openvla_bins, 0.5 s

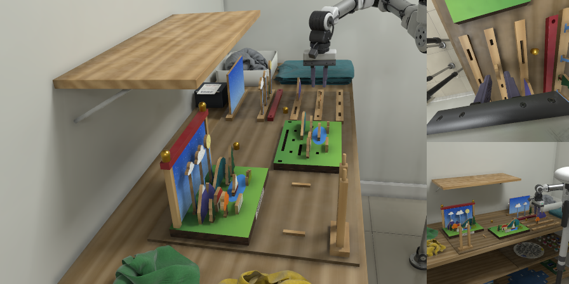R 385 -214 1464, 9 89 45, -96 -4 27, 28. Base. Camera 635, -9 -89 -45

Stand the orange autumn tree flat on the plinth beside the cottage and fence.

132 134 138 128 128 128 64 128 128 128
